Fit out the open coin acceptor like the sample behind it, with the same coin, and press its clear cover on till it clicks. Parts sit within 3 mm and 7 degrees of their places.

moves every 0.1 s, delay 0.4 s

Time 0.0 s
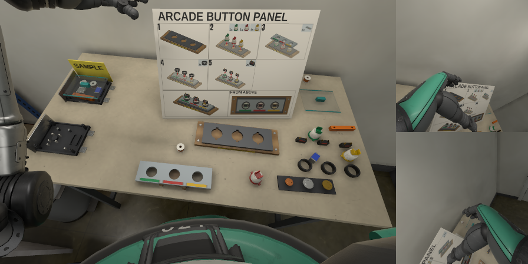C559 R585528328460557572591529528096t515488623i521606624m504606625r487607622l472604602e620514213 L470547346593536493495493400096t515512623i521394624m504394625r487393622l472396602e420586263

hold
B496499499
B485498495
B469496490
B455494486
B445492483
B439492481
B438492481
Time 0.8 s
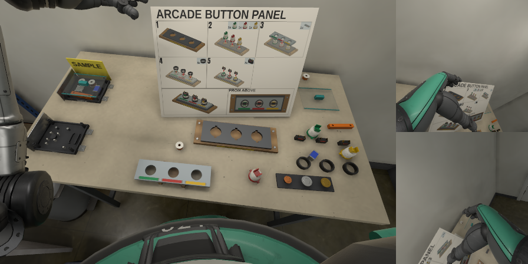C560 R585528327460557571591530528096t515488623i521606624m504606625r487607622l472604602e621514211 L470548346593535493495492400096t515512623i521394624m504394625r487393622l472396602e421585260

B443492482
R498500502 B452493485
B464495489
B480497494
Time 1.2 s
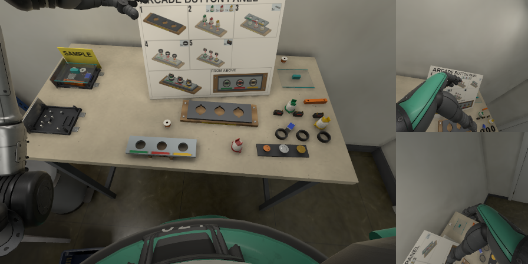C559 R585528328460556572591530528096t515488623i521606624m504606625r487607622l472604602e620514214 L470547346593536493495493400096t515512623i521394624m504394625r487393622l472396602e420586263

hold
hold
hold
hold
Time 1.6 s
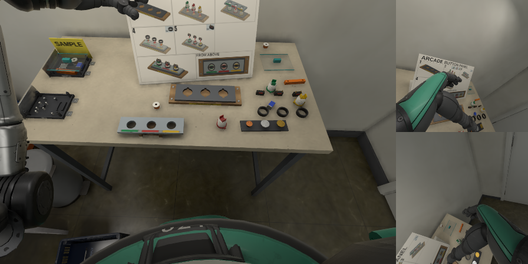C559 R585528328460556572591530528096t515488623i521606624m504606625r487607622l472604602e620514215 L470546347593536493495494400096t515512623i521394624m504394625r487393622l472396602e420586265

L501497496
hold
hold
hold
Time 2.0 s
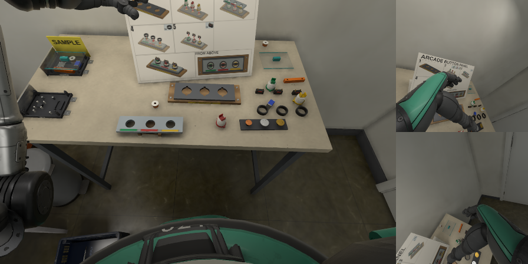C560 R585528328460557572591530528096t515488623i521606624m504606625r487607622l472604602e620514212 L470547346593536493495493400096t515512623i521394624m504394625r487393622l472396602e421586262

hold
Ri499500500m500491500r500498500
Ri497500500m500470494r500475500l501490505
Ri495500500m501447474r501445484l504460505
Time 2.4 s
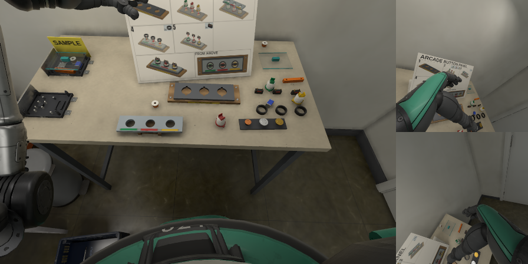C559 R585528328460556572591530528096t515488623i521606624m504606625r487607622l472604602e620514213 L470547346593536493495493400096t515512623i521394624m504394625r487393622l472396602e420586263

Ri495500500m502450453r502441459l507438483
Rm502470457r502462446l506448457
Rr501488462l503476456
Rr501499484l500498475
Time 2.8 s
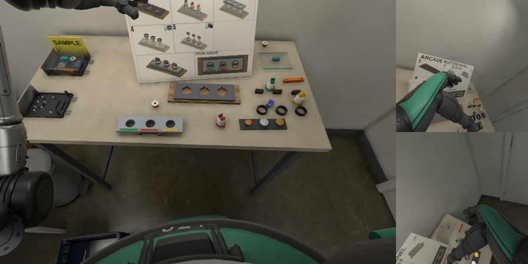C559 R585528328460556572591529528092t515488623i519606624m504585622r487591622l472598605e620514213 L470547346593536493495493400096t515512623i521394624m504394625r487393622l472396602e420586263

Rm500500498l500501491
Rr500500499l500501497
Rr500500499l501500498
hold
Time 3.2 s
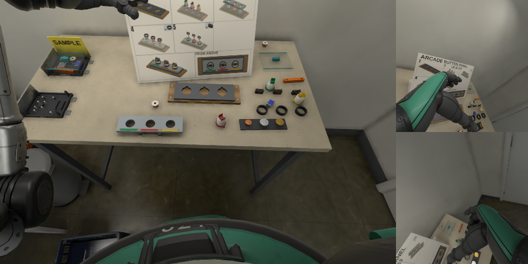C559 R585528328460557572591530528072t515488623i515605624m506543575r490540567l478538564e620514213 L470547346593536493495493400096t515512623i521394624m504394625r487393622l472396602e420586263

hold
R496500505499499499500t500502501i500494502
R490501512498497497500t500507502i500487502
R481506522497495495500t500512501i500484501
R475514529495493492500t500513501i500488500
R474528531494491491500i500491500
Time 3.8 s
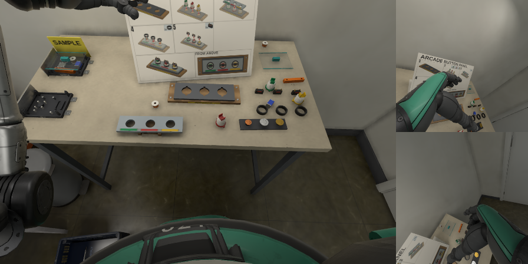C559 R585528328460557572591529528072t515488623i515605624m506544574r490540566l479539560e620514214 L470547346593536493495493400096t515512623i521394624m504394625r487393622l472396602e420586263

R477540527493490490500i500489500
R483550519493490489500t500504498i500489500
R489554511493489489500t500508499i500490499
R493557506493489489500t500510500i500495500
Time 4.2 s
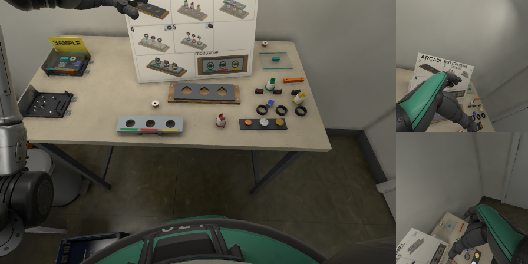C559 R577532337459564565591524534050t515501626i515588625m506544574r490540566l479539560e624517234 L470547346593536493495493400096t515512623i521394624m504394625r487393622l472396602e420586263

R495557504493489489500t500511500i500497500
R496558504493490489500t500501500i500499500
R496558505493490489500t500503499i500494499m500500499r500500499l500500499
R496558505493490489500t500501500i500499500m500500501r500501500
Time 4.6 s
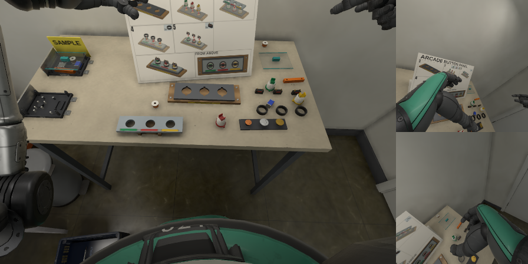C559 R571552344461576552588514545036t515509624i515575625m506544574r490540566l479539560e625522245 L470547346593536493495493400096t515512623i521394624m504394625r487393622l472396602e420586263

R495557505493489489500t500505500m500500501r500500501
R495557504493489489500t500505500m500500501r500500501
R495557504494490490500i500496500m500500499r500500499
R496554504494491490500t500501500i500501500m500500499r500500499
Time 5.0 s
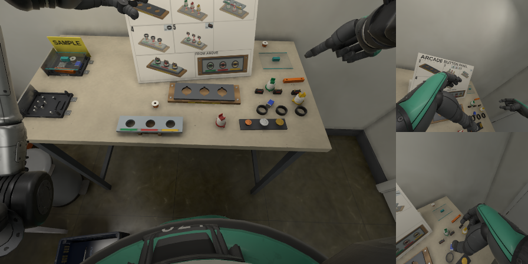C559 R570576345467586539582506556028t515515624i515571625m506544574r490540566l479539560e624529252 L470547346593536493495493400096t515512623i521394624m504394625r487393622l472396602e420586263

R496549504494492491500t500501500i500501500
R496540503495493492500m500500501r500500501
R497532503497494494500
R498522502498496496500
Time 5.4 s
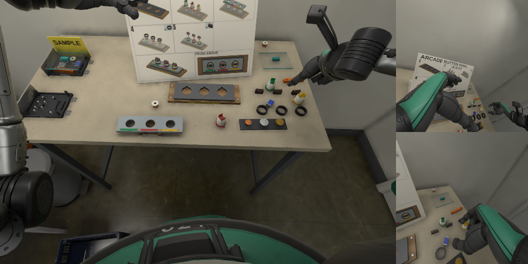C559 R568597347474593527575502566024t515519624i515572625m506543574r490540566l479539559e622538257 L470547346593536493495493400096t515512623i521394624m504394625r487393622l472396602e420586263

R499514501499498498500e496505505
R499506500
hold
R500500499
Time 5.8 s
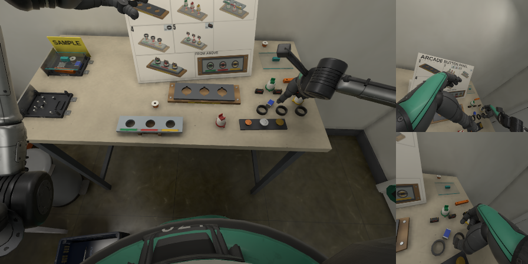C559 R567614348482597518568499574023t515520624i515573625m506543574r490540566l479539559e618548262 L470547346593536493495493400096t515512623i521394624m504394625r487393622l472396602e420586263

hold
hold
hold
hold
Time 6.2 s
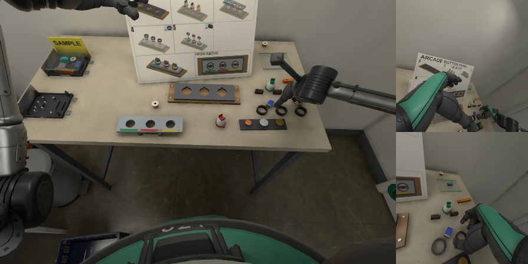C559 R567618348484597516566498575023t515520624i515573625m506543575r490540566l479539559e617549264 L470547346593536493495493400096t515512623i521394624m504394625r487393622l472396602e420586263

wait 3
R500502501
R500506502500499499500
R499511503499497499500
R498514504
R498514503500498500500
R498511501
R500507500
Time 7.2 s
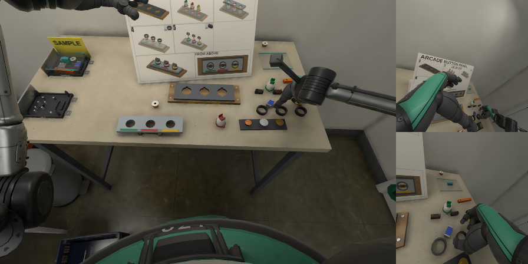C559 R567620349484597516566498575023t515520624i515573625m506543575r490540566l479539559e617550264 L470547346593536493495493400096t515512623i521394624m504394625r487393622l472396602e420586263

R499504500
R497502501
R493501501
R492500501
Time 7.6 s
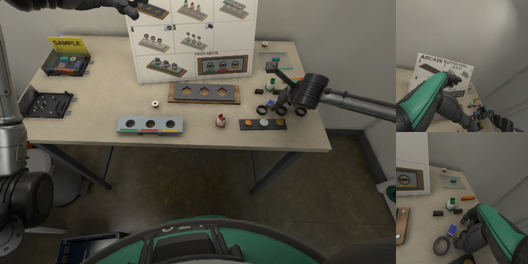C559 R567625350484598515564498577023t515520624i515573625m506543575r490540566l479539559e616553265 L470547346593536493495493400096t515512623i521394624m504394625r487393622l472396602e420586263

R492499501
R493499501
R493499502t502498501
R494498503t504497501
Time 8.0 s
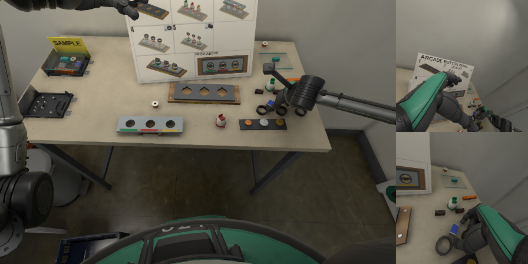C559 R565626350484598515564498577022t514521624i515573625m506543575r490540566l479539559e614554266 L470547346593536493495493400096t515512623i521394624m504394625r487393622l472396602e420586263

R495498504t506496501
Rt508495501
Rt510495501
Rt511494502
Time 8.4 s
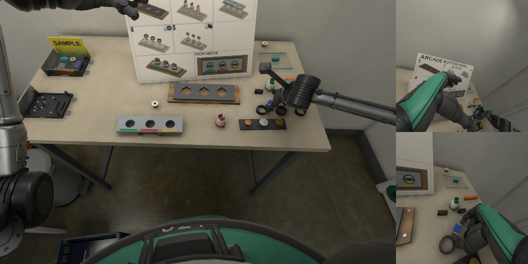C559 R563626351485598515564498577020t510523624i515573625m506543575r490540566l479539559e613556267 L470547346593536493495493400096t515512623i521394624m504394625r487393622l472396602e420586263

Rt507503501i500495500
Rt506504501
Rt505505500i499495500
Rt505505500i499495500
Rt506501500i500497500
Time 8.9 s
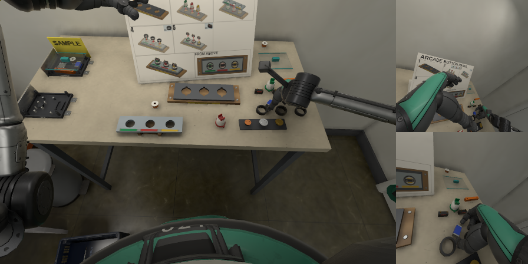C559 R563625351485598515563498577020t510523624i515572625m506543575r490540566l479539559e613556267 L470547346593536493495493400096t515512623i521394624m504394625r487393622l472396602e420586263

Rt506504500i501495499m500500499r500500499
Rt507509499i502492498m500500497r500500497l500501498
Rt507512498i501490497l501500497
R499497501i501489497m500500497r500500497l501500497
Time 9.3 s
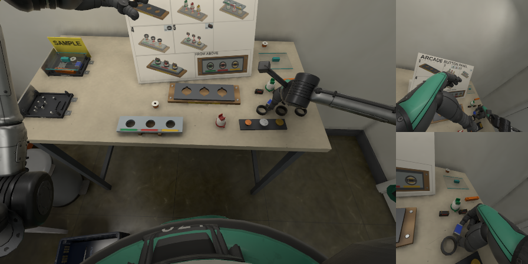C559 R563626351484598515563498577013t509527624i515568626m506543575r490540566l479539559e613556267 L470547346593536493495493400096t515512623i521394624m504394625r487393622l472396602e420586263

R500493500m500500497r500500497l501500498
R501488500t501503499i500496499m500500497r500500497l500500498
R501484499t500491502i499506502m500500502r500500502l500500502
R500479500m500499504r500501504
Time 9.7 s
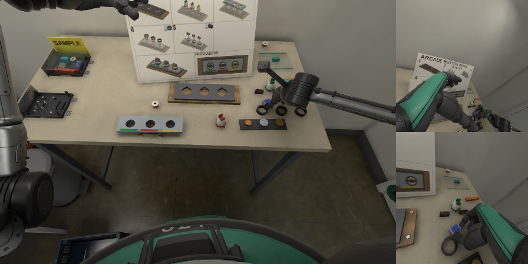C559 R562625351484598515563498577000t515537622i516559623m506543571r490540563l479539557e613556267 L470547346593536493495493400096t515512623i521394624m504394625r487393622l472396602e420586263

R500474500t499492502i499507502
R500476500m500500502r500500502l500500502
R500487500m500501501l500500502
hold
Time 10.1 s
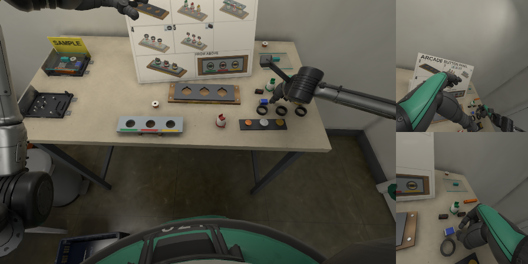C559 R562621351484598515564498577001t516535623i516559624m506543571r490540563l479539556e614554267 L470547346593536493495493400096t515512623i521394624m504394625r487393622l472396602e420586263

R500500500
Rt500495500i499505500
R500499500500502500500t500491500i499509500
R499500499500505500500
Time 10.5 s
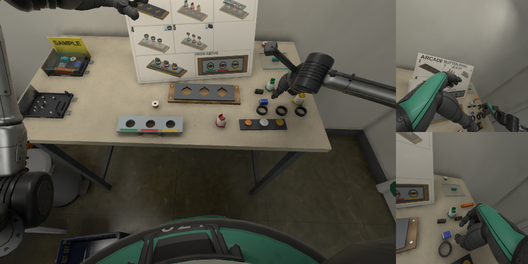C559 R562613351484598515564498577009t515530624i515564625m507543574r491540566l479539560e615551266 L470547346593536493495493400096t515512623i521394624m504394625r487393622l472396602e420586263

R498500499500509500500i500505500
R497500499500513500500
R497500499500516500500
R496500499500518500500
R496501499500519500500
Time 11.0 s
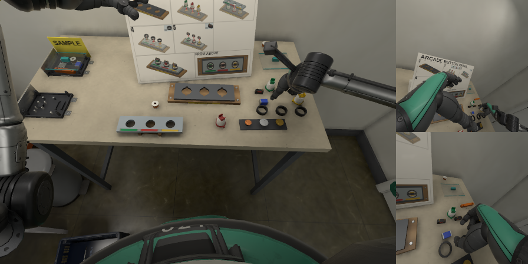C559 R562613351485598516567498574021t515522624i515572625m507543574r491540566l479539560e614553267 L470547346593536493495493400096t515512623i521394624m504394625r487393622l472396602e420586263

R496501499500519499500
R496502499500519499500
R496502499500518500500
R496503499500518500500
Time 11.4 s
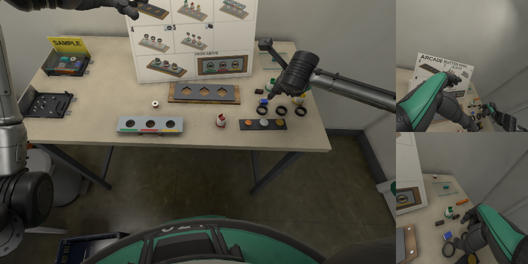C559 R561613351488597519582499557023t515521624i515573625m507543574r491540566l479539560e609559272 L470547346593536493495493400096t515512623i521394624m504394625r487393622l472396602e420586263

R496504499500518500500
R496504499500517499500e484509511
R497504499500514499500
R497505499500511500500
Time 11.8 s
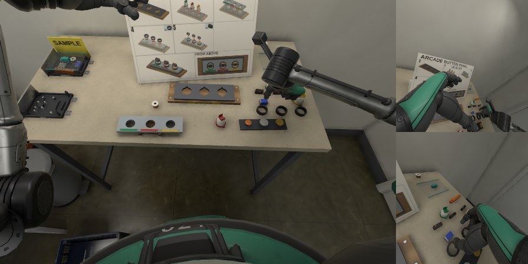C559 R560614350493597521593499537023t515521624i515573625m507543574r491540566l479539560e604563275 L470547346593536493495493400096t515512623i521394624m504394625r487393622l472396602e420586263

R498506499500509500500
R498506499500506500500
R498506499500503500500
hold
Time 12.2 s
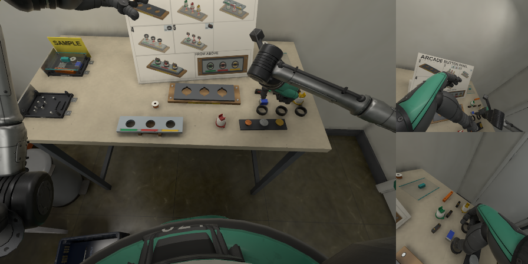C559 R559616350499597522599498513023t515521624i515573625m507543574r491540566l479539560e597568280 L470547346593536493495493400096t515512623i521394624m504394625r487393622l472396602e420586263

hold
hold
hold
hold
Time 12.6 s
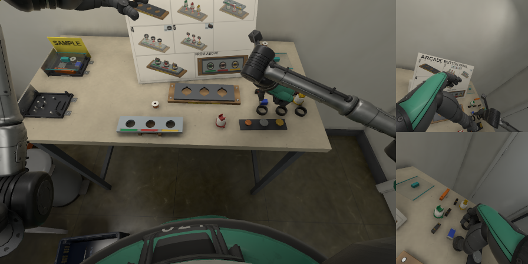C559 R558618350500597522600498506023t515521624i515573625m507543574r491540566l479539560e595570281 L470547346593536493495493400096t515512623i521394624m504394625r487393622l472396602e420586263

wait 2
R499502503
R498504505
R497509507
R497512507
R498513505
R499511502
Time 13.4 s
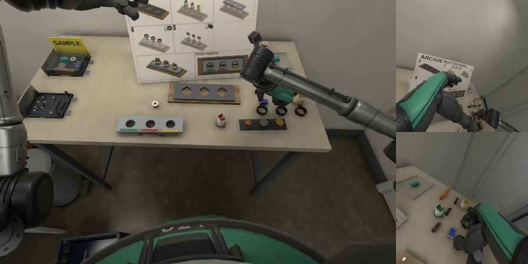C559 R557619350500597522600498506023t515521624i515573625m507543574r491540566l479539560e594570281 L470547346593536493495493400096t515512623i521394624m504394625r487393622l472396602e420586263

R500508500
R500505500501500500500
hold
hold
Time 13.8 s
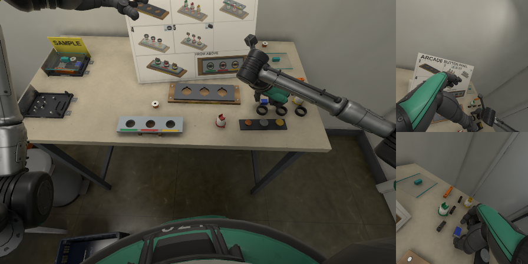C559 R557624353500598522600498506023t515521624i515573625m507543574r491540566l479539560e591572282 L470547346593536493495493400096t515512623i521394624m504394625r487393622l472396602e420586263

hold
Rt500505500i500496500
Ri500491500
Rt500505500i500496500
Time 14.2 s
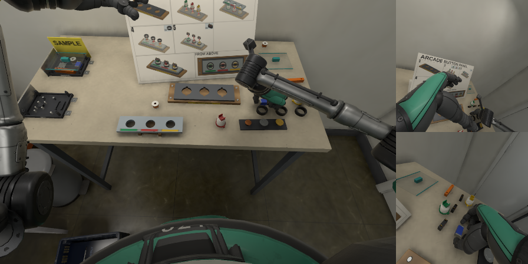C559 R556626353500597523600498506023t515521624i515573625m507543574r491540566l479539560e591572281 L470547346593536493495493400096t515512623i521394624m504394625r487393622l472396602e420586263

Rt500504500i500496500
Ri500497500
Rt500499500i500498500
Rt501503499i501496499l500500499
Rt501508498i501492498m500500497r500500497l500500497
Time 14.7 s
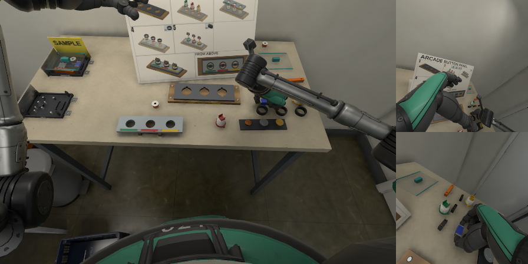C559 R557626353500597523600498506015t515525624i515567625m507543574r491540566l479539560e591572281 L470547346593536493495493400096t515512623i521394624m504394625r487393622l472396602e420586263

Rt501512497i501490497
Rm500500497r500500497
R500497500m500500497r499500497l501501498
R500494500i502490498m500500497l501501498
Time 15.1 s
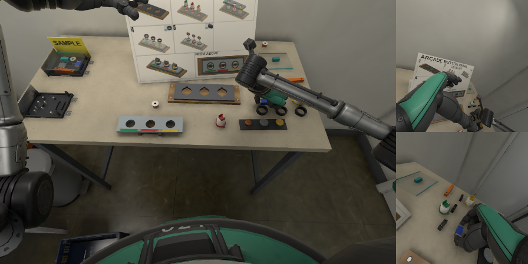C559 R557626353500597523600498506013t515526624i515566625m507543573r491540565l479539559e591572281 L470547346593536493495493400096t515512623i521394624m504394625r487393622l472396602e420586263

R500488500m500500497r500500497l501501498
R500484500m500500497r500501497l500500498
R500478500
R500474500i501490497m500500497r500501497l500500498e504490505
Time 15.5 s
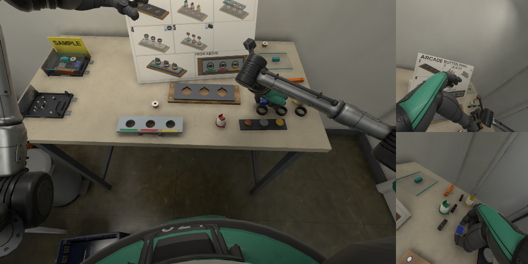C559 R557625353500597523600498506012t515527624i515566625m507544569r490540561l479540555e591572281 L470547346593536493495493400096t515512623i521394624m504394625r487393622l472396602e420586263

R500471500
R500471500e505485508
R500475500m500501498r500501499l500501499e506481509
R500482500e506479510
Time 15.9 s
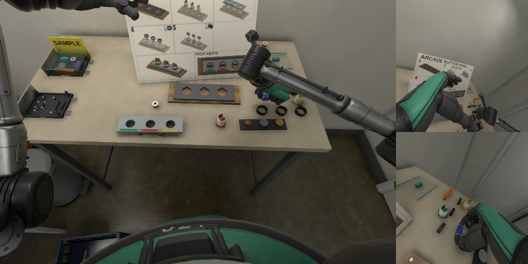C559 R556618353500597523600499506012t515527624i516566625m507544566r490541559l479540554e592571282 L470547346593536493495493400096t515512623i521394624m504394625r487393622l472396602e420586263

R501489500e505485506
Rr499501499l500501499e502493503
hold
hold
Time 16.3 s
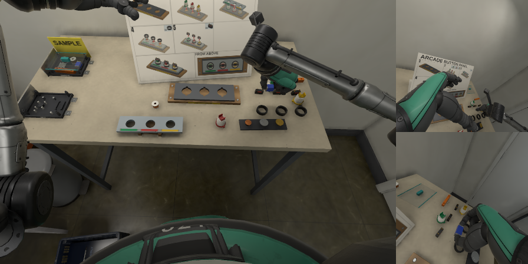C559 R556607353500597523600498506013t515527624i515565625m507545563r490542557l478541552e595563286 L470547346593536493495493400096t515512623i521394624m504394625r487393622l472396602e420586263

R500500499
hold
B500500505
B500500513
B500499523
B500499532
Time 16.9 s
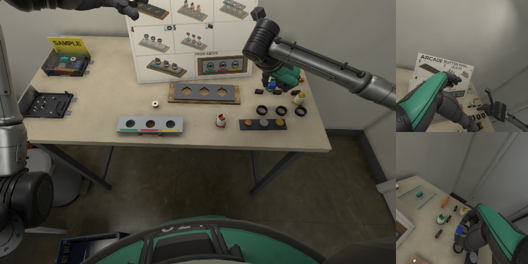C559 R556606353500597523600499506013t515527624i515565625m507545563r490543556l478542551e596561286 L470547346593536493495493400096t515512623i521394624m504394625r487393622l472396602e420586263

B500499542
B500499551
B500499560
B500499567
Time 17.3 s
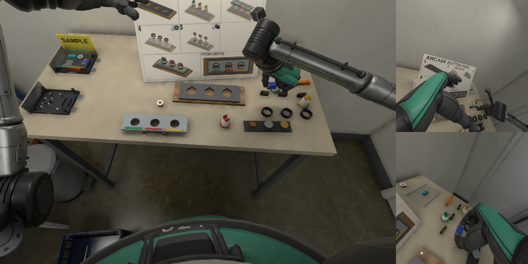C559 R556606353500597523600499506013t515527624i515565625m507545563r490543556l478542551e596561286 L470547346593536493495493400096t515512623i521394624m504394625r487393622l472396602e420586263

B501498573
B501498578
B500498583
B500498586
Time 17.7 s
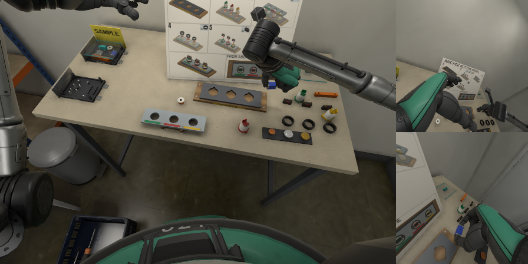C559 R556606353500597523600499506013t515527624i515565625m507545563r490543556l478542551e596561286 L470547346593536493495493400096t515512623i521394624m504394625r487393622l472396602e420586263

B500498588
B501498589
B500498589
B500498588
